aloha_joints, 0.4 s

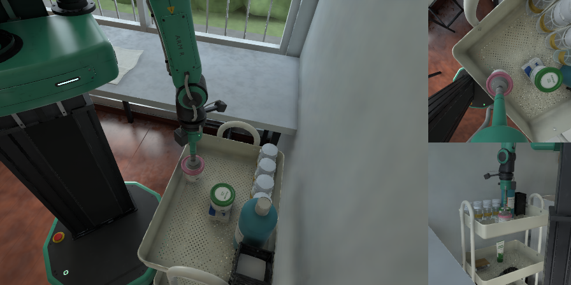R joints -66 44 38 89 0 10 145, 204 329 785, 0 0 -100, 98 19 0, 0. Torso joints 819. Camera 596 127 1388, -54 38 -75, 52 85 5
[-1.154, 0.759, 0.660, 1.552, 0.003, 0.166, 2.535, 0.00, 0.819]

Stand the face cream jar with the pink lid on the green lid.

[-1.155, 0.645, 0.643, 1.632, 0.001, 0.222, 2.538, 0.00, 0.819]
